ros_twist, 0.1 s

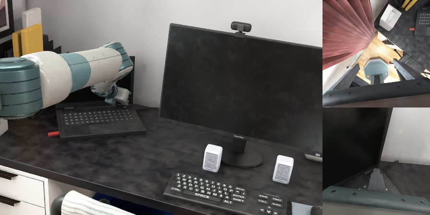R 759 -777 55, 51 -60 -62, -76 -65 0, 0. L 517 -72 390, 0 0 -100, 0 -100 0, 128. Camera -749 -136 851, 79 -43 -44, -44 -89 7

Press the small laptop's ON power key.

right_twist: {linear: {x: 0.016, y: -0.019, z: -0.024}, angular: {x: 0.00, y: 0.00, z: 0.00}}
right_gripper: {position: 0.000}
left_twist: {linear: {x: 0.000, y: 0.000, z: 0.000}, angular: {x: 0.00, y: 0.00, z: 0.00}}
left_gripper: {position: 0.128}
